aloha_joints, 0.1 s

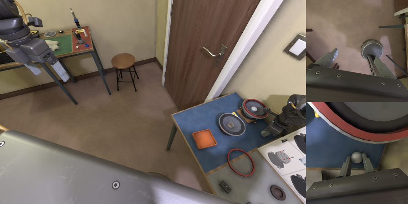R joints 68 31 -103 20 -62 11 -150, 586 -541 798, 1 -8 -100, 82 -57 6, 32. L joints -7 127 14 128 -70 31 141, 348 459 1208, 0 0 -100, 0 -100 0, 110. Torso joints 823. Camera 120 20 1509, 57 16 -81, 27 -96 0
[-0.114, 2.211, 0.252, 2.235, -1.216, 0.549, 2.458, 1.00, 1.187, 0.540, -1.804, 0.355, -1.077, 0.186, -2.614, 0.29, 0.823]

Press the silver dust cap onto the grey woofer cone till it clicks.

[-0.112, 2.211, 0.252, 2.239, -1.216, 0.548, 2.461, 1.00, 1.210, 0.612, -1.730, 0.502, -1.112, 0.084, -2.584, 0.01, 0.823]
